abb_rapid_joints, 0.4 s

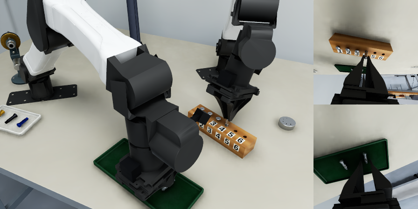R joints 29 50 53 73 89 85, 466 -26 32, 5 4 -100, 84 55 6, 21. L joints 24 5 112 47 77 -37, 353 159 66, 16 -31 -94, 89 46 0, 10. Camera 787 -128 477, -77 19 -61, 24 97 1
T_ROB_R: MoveAbsJ [28.5,50.4,53.0,73.1,89.1,85.4], vmax, fine, tool0;
T_ROB_R: g_MoveTo 21.5;
T_ROB_L: MoveAbsJ [23.7,5.0,111.6,47.0,77.3,-36.8], vmax, fine, tool0;
T_ROB_L: g_MoveTo 10.4;

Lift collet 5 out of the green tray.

T_ROB_R: MoveAbsJ [28.5,50.3,56.3,69.5,89.3,85.4], vmax, fine, tool0;
T_ROB_L: MoveAbsJ [23.5,5.9,113.9,43.9,77.2,-36.9], vmax, fine, tool0;
T_ROB_L: g_MoveTo 0.4;
